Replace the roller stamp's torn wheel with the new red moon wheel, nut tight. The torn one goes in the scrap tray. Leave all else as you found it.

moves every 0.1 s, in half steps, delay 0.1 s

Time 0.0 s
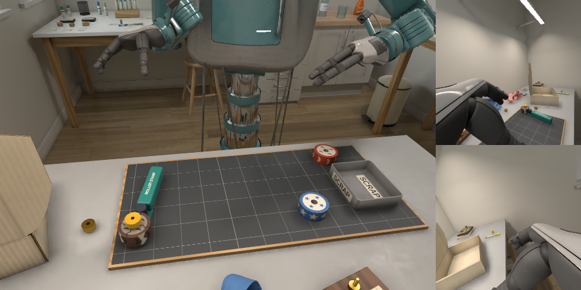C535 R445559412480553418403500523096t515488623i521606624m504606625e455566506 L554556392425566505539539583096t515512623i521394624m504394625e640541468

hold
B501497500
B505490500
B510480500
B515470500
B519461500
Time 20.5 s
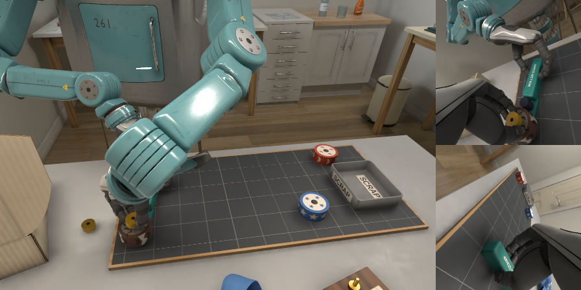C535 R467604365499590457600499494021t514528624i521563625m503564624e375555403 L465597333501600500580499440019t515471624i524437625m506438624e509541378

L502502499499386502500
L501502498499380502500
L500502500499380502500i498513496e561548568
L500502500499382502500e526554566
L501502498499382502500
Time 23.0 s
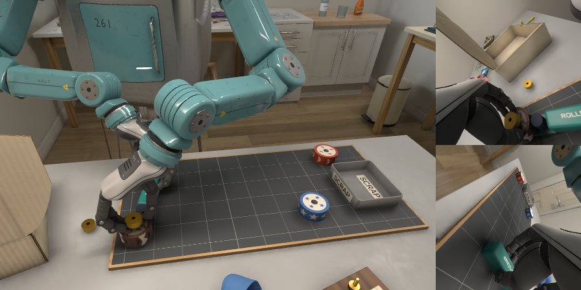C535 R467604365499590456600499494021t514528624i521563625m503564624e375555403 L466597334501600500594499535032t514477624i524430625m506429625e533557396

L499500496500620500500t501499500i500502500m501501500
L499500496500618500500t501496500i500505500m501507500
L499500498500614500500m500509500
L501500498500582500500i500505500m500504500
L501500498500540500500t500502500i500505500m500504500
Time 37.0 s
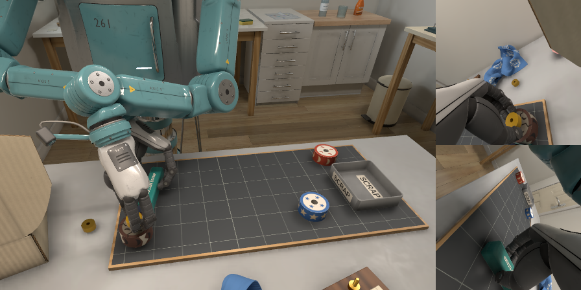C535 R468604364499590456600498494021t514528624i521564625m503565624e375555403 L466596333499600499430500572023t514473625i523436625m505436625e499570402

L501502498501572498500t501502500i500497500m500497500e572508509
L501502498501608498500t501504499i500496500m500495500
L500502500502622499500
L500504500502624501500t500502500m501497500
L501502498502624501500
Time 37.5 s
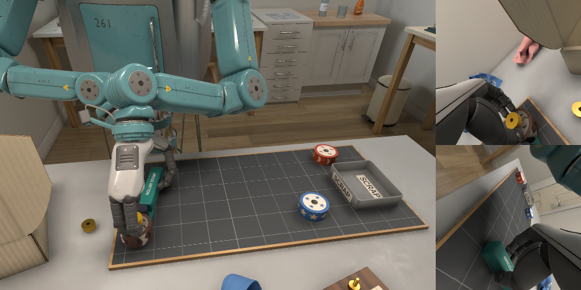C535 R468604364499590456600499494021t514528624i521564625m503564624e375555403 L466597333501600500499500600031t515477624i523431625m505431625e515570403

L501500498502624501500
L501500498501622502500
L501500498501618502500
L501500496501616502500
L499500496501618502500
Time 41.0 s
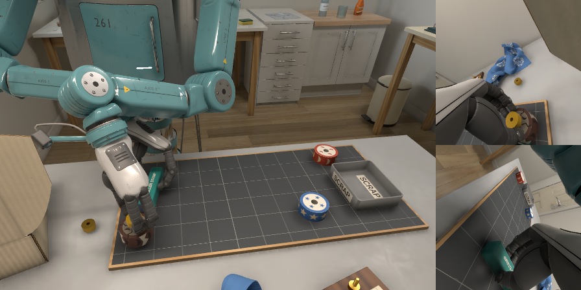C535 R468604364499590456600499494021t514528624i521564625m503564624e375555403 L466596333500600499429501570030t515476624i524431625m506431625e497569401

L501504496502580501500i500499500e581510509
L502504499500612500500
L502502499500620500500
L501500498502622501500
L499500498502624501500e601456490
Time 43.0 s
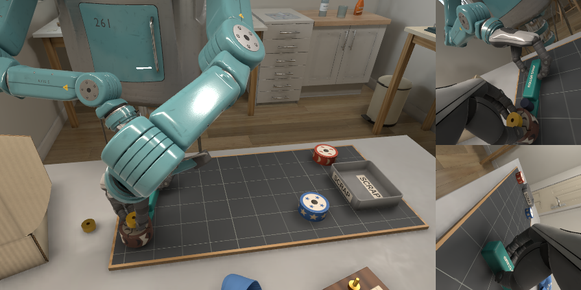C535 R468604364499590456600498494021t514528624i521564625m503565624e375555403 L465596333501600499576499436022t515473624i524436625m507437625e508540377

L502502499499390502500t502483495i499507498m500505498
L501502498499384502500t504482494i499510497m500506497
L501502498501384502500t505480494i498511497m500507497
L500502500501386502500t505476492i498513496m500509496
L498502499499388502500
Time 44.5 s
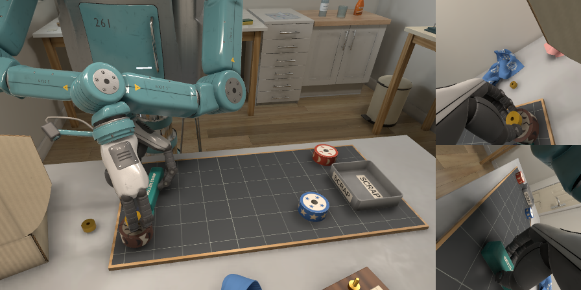C535 R468604364499590456600498494021t514528624i521564625m503565624e375555403 L466596333499600499438500578018t516470624i524436625m506438624e503569401

L499502498
L499502498502500499500
L499492498
L499480498
L503474497502504501500
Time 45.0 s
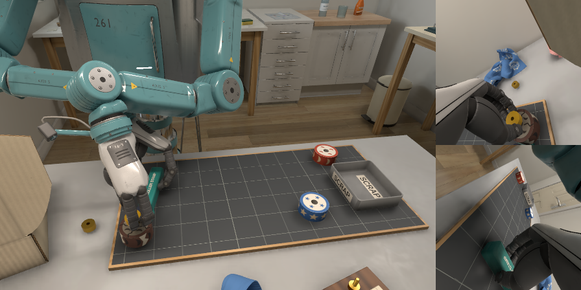C535 R468604364499590456600499494021t514528624i521564625m503565624e375555403 L466594333500600499437501578018t517470624i524435626m506439624e502569400

L507478498502508501500t502475491i497516494m500508497
L513486500501524498500
L519494499501544498500
L527502500502560501500e582502512
L532506499502568501500e595496516
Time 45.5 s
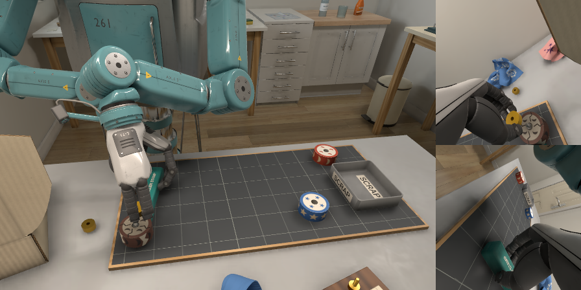C535 R468604364499590456600498494021t514528624i521564625m503565624e375555403 L469590333501600499457501590018t516470624i524435625m506438624e508568400

L534508500500572500500
L535508500500574500500
L535508500502574501500
L536506498502572501500
L534508498501572502500
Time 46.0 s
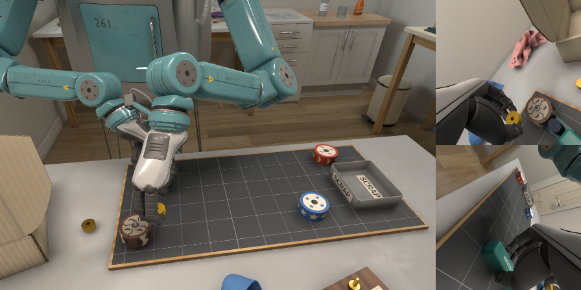C535 R468604364499590456600499494021t514528624i521564625m503565624e375555403 L478591334501600500522500598018t516470624i524435625m506438624e532565404

L532512499501570502500
L525512499500562500500
L518512497500552500500
L513522498500534500500
L515536498502516501500
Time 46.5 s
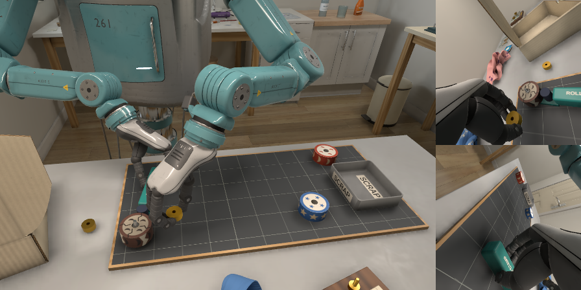C535 R468604364499590456600499494021t514528624i521564625m503565624e375555403 L484594333500600499570500571018t516470624i524435625m506438624e545557405

L511544499
L505548497t501479493i498514496m500506498
L501544498t500491498i499506499m500503499
L500536500t500501500i500499500m500499500
L500522500t501501500
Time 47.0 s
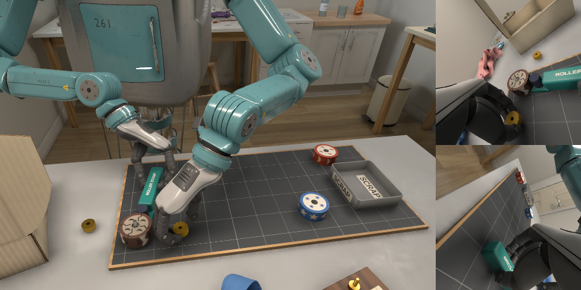C535 R468604364499590456600499494021t514528624i521564625m503565624e375555403 L486604334500600500573500569019t515471624i524435626m506438625e545558407

L501510498t501501500i500498500m500498500
Lt501502500i500498500m500498500
Lt500504500i500496500m500495500
Lt500510499i500491499m500490500
Lt499508500i500494500
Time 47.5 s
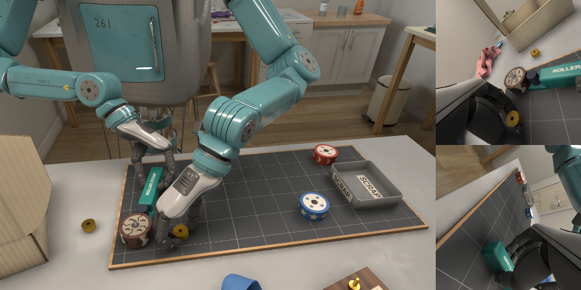C535 R468604364499590456600499494021t514528624i521564625m503565624e375555403 L486606334500600500573500569027t516474624i524431626m506434625e545559408

Lt499505500i500496500
Lm501498500
L501486498
L501466498t500501500i500499500m501498501
L499444496t500506500i500494500m500493501
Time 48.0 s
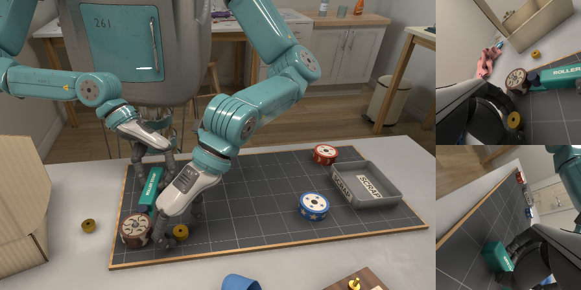C535 R468604364499590456600499494021t514528624i521564625m503565624e375555403 L486604334500600500573500569040t515481624i524425626m506426625e545559408

L497430497500502500500t500512500i500488500m500487500
L484440499490518497500t500513500i500488500m500488500
L468462501481538492500t500509500
L456482501474554490500
L448494501470562489500
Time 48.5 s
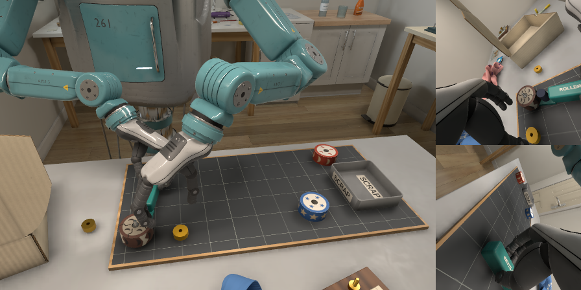C535 R468604364499590456600499494021t514528624i521564625m503565624e375555403 L481590334503599490584503554066t515494624i524413626m507413625e546555404

L448500501468562488500i500499500
L449504502468562488500
L460508501474554490500
L473514500479542492500
L482524499487526496500
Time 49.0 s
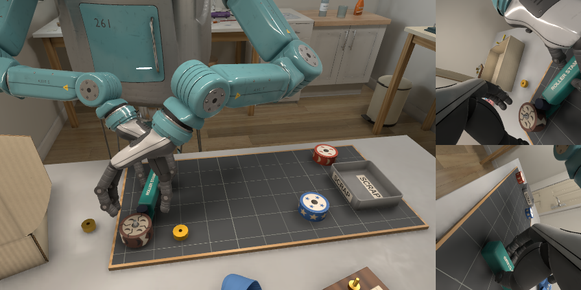C535 R468604364499590456600499494021t514528624i521564625m503565624e375555403 L468590334500593462600501503068t515495624i524412626m507412625e542554400

L486534498
L492542500
L499544498t500498500i500501500m500502500
L501540498t500492500i500506500m500507500
L501536498t500488500i500511500m500512500
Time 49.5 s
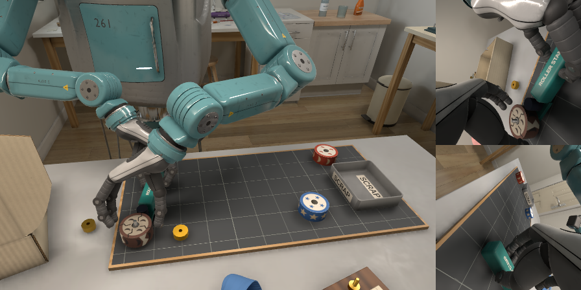C535 R468604364499590456600499494021t514528624i521564625m503565624e375555403 L466599334498591459600500495066t515494624i524412626m507413626e540557401

L501522498t500488500i500511500m500512500
Lt500489500i500512500m500512500
L501504498t500499500i499500500m500501500
Lt501493499i499501499m500503498
Lt501485498i499503499m500505498
Lt502483498i499506499m500507498
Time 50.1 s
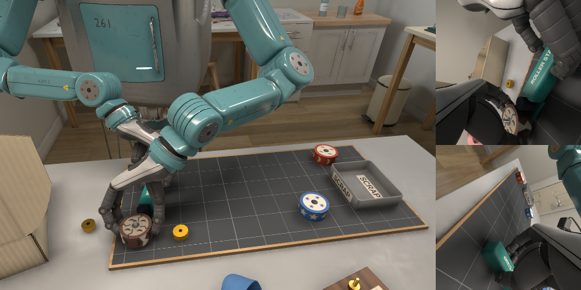C535 R468604364499590456600499494021t514528624i521564625m503565624e375555403 L466603334498591458600500495050t515487624i524422625m507422625e539558401

Lt502483498i500508499m499509498
Lm499510498
L501502498
L501486498m500509498
L501466498
L501450498500500500500
L501442498
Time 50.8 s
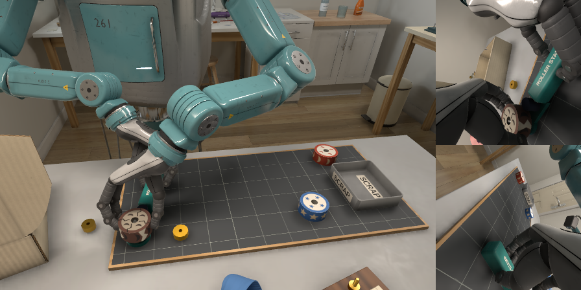C535 R468604364499590456600499494021t514528624i521564625m503565624e375555403 L466598334498591459600500495048t515486624i524423625m506423625e540557401

L506442500
L516446501500498500500
L545462511500486500500
L577480521500474500500
L604496529502466501500t500483497i499507499
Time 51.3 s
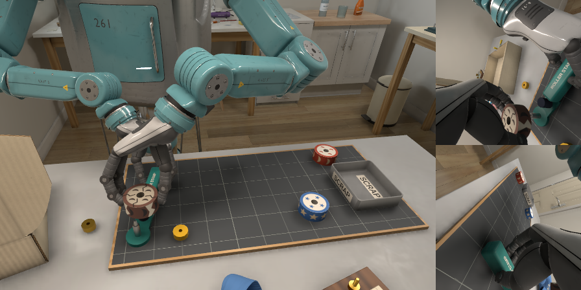C535 R468604364499590456600498494021t514528624i521564625m503565624e375555403 L472585336501591458600500502048t516486625i524423625m506423625e545552400

L618504531502462501500
L623506535500460500500
L625506535500460500500
L626506533500460500500
L626506533500460500500
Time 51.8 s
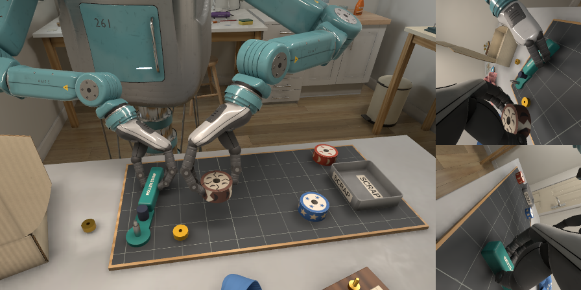C535 R468604364499590456600499494021t513528624i521564625m503565624e375555403 L505585345515591461593500536048t515486624i524423625m506423625e567540420

L622506532501460498500
Re501506504 L612504529501462498500e522326511
L610504531502464501500e503350505
L621504534502462501500
L629506536502460501500
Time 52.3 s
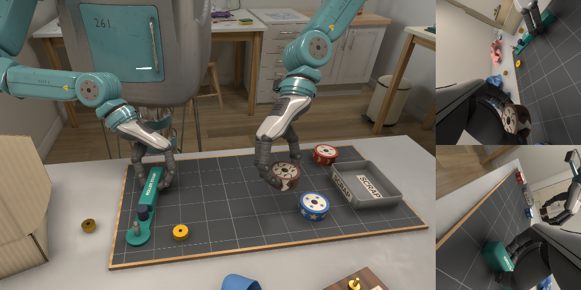C535 R468604364499590456600498494021t514528624i521564625m503565624e375555403 L536586353527591468575500566048t515486624i524423625m506423625e577502430

L627506536502458501500
L626506533502458501500
L623508535500460500500
L612514531501464498500
L593522525502468499500
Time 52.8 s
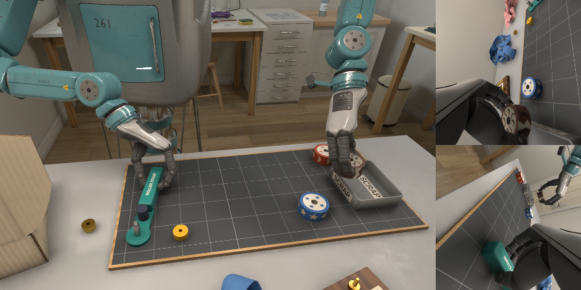C535 R468604364499590456600499494021t513528624i521564625m503565624e375555403 L570587363536591480547501588048t515486624i524423625m506423625e577492441

L564528517502478499500
L531534507500490500500
L508528500
hold
L501504498
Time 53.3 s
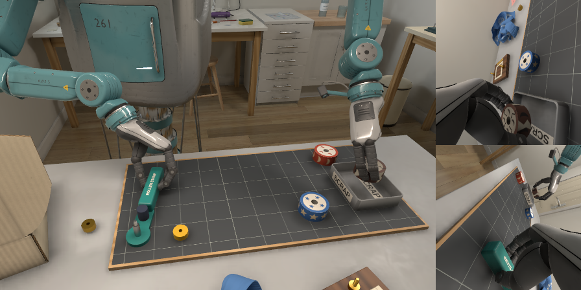C535 R468604364499590456600499494021t513528624i521564625m503564624e375555403 L581593366538591485535501594048t515486624i524423625m506423625e578496444

hold
hold
L501510496
L501522498
L501532498
L501536498t500484498
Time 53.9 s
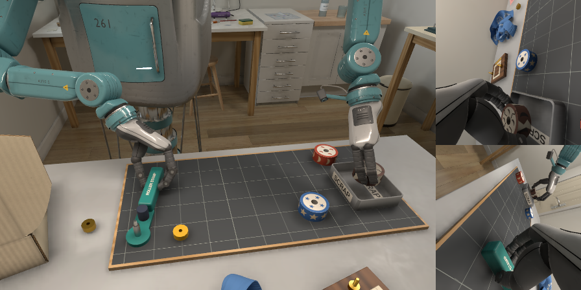C535 R468604364499590456600499494021t513528624i521564625m503565624e375555403 L581596366539591485535500594048t515486624i524423625m506423625e578498444

L501536498t500492499i499503500m500504499
L501532498t500501500i500499500m500500501
L501522498m500499500
Lt500501500i500498500m500498500
Lt500502500i500498500m500498499
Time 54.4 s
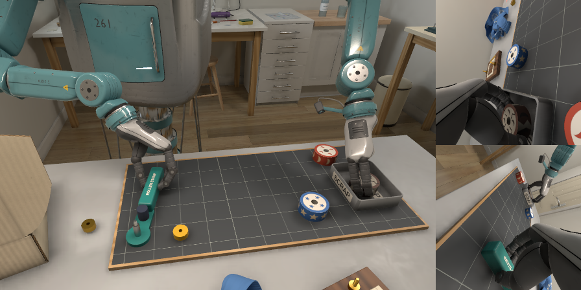C535 R468604364499590456600499494021t513528624i521564625m503565624e375555403 L581604366539591485535500594051t515488624i524421625m506421626e578504441

Lt500503500i500496500m500497500
Lt500505500i500495500m500494500
Lt500503500i500495500
hold
hold
L501492498
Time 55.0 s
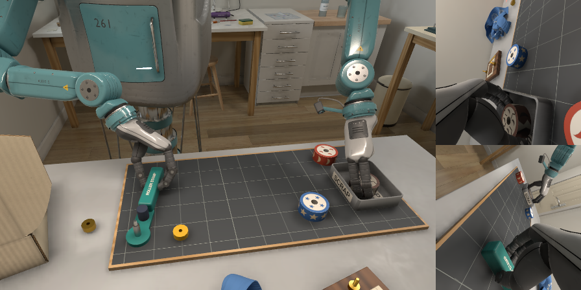C535 R468604364499590456600499494021t513528624i521564625m503565624e375555403 L581604366539591485535500594062t515492624i524415625m506415626e578504441

L501474498
L498456499
L499446504
L491452522502510501500t500503500i500497500m500497500
L479466548502522501500
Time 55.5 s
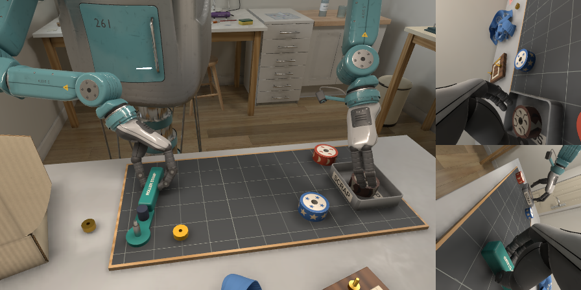C535 R468604364499590456600499494021t513528624i521564625m503565624e375555403 L581595367539591485535500594062t515492624i524415625m506415626e578498444

L469484574501534502500
L461498590501540502500
L460508592501540502500
L464512579501536502500
L476518553501524502500
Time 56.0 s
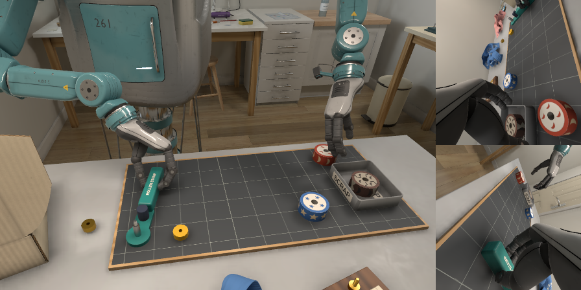C535 R468604364499590456600499494021t513528624i521564625m503565624e375555403 L572591386532591476560500580067t515494624i524412625m506412626e575493464

L488524526
L498522508502502501500
L500512500
hold
hold
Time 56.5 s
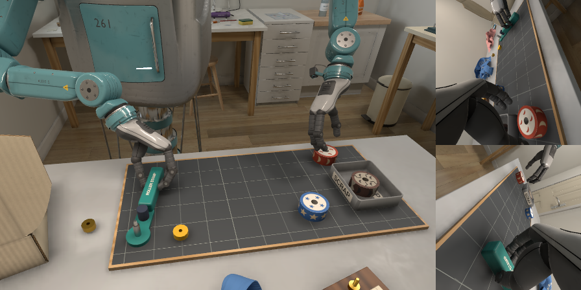C535 R468604364499590456600499494021t513528624i521564625m503565624e375555403 L569595394529592473569500573067t515494624i524412625m506412626e574497470

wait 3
L503500497
hold
hold
L501504498
L500514500
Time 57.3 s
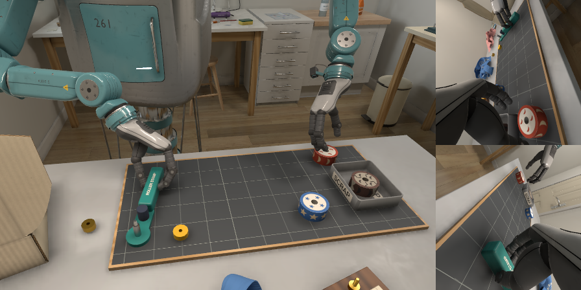C535 R468604364499590456600499494021t513528624i521564625m503565624e375555403 L569595394529592473569500573067t515494624i524412625m506412626e574496470

L500526500
L501534498
L501538498t500497500i500503500m500503500
L501534498t500491500i500509500m500508500
L501528498t500488500i500512500m500512500
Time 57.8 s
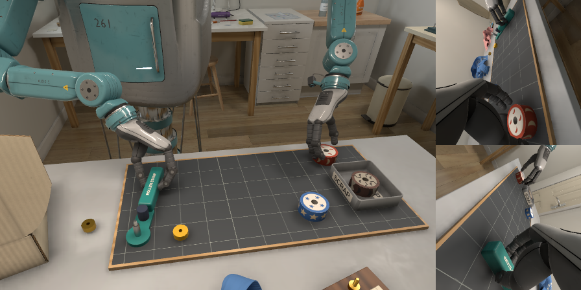C535 R468604364499590456600499494021t513528624i521564625m503565624e375555403 L569602394529592473569500573065t515493624i524413625m506413626e575502470

L499516498t500488500i500512500m500512500
L501506498t500490500i500511500m500512500
Lt500499500i499500500m500501499
Lt501491499i499501500m500502499
Lt502484498i499503499m500504498
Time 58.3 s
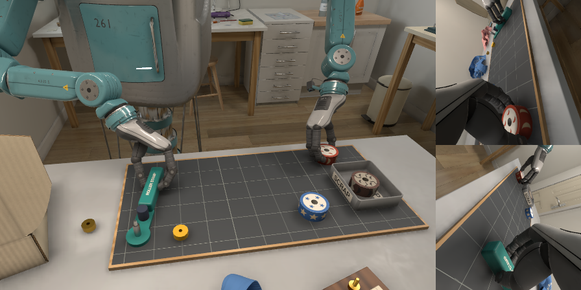C535 R468604364499590456600498494021t513528624i521564625m503565624e375555403 L569604394529592473569500573049t515487625i524424626m506423626e575506469

Lt502484497i499506499m500506498
Lt501483497i499509498m500510497
Li499510499m500510498
L501498498
L501480498
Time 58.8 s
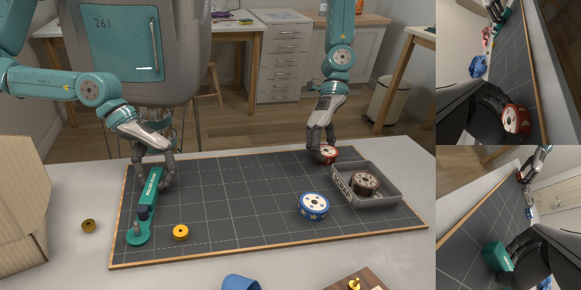C535 R468604364499590456600499494021t513528624i521564625m503565624e375555403 L569605394529592473569500573047t515484624i524423625m506422625e575506469

L501456498
L495436494
L484428489500502500500
L459442471500510500500
L429464452500520500500
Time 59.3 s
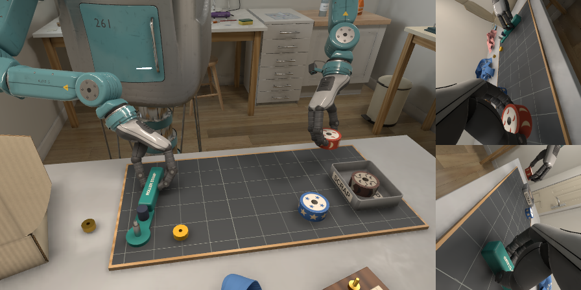C535 R468604364499590456600499494021t513528624i521564625m503565624e375555403 L566590393529592473570500572047t515485624i524423626m506423625e573494469

L406484439500526500500
L395496433500526500500
L400500437500524500500
L408502443499522502500
L417500448499522502500
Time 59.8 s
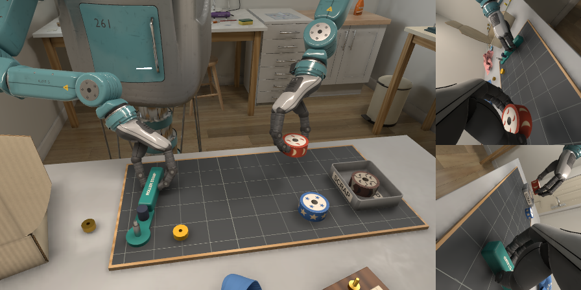C535 R468604364499590456600499494021t513528624i521564625m503565624e375555403 L541587378522592467584499555047t515485624i524423626m506423625e576488448

L425500451500520500500
L430500454500518500500
L430500454500518500500
L430500454499518502500
L430500454499518502500
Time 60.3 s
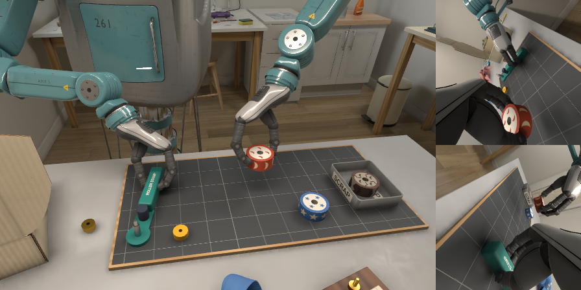C535 R468604364499590456600499494021t513528624i521564625m503565624e375555403 L521587366516592465592499540047t515485624i524423626m506423625e574490426

L429500452499518502500
L415500443499522502500
L399500434498526501500
L390500430499528502500
L388498429499528502500
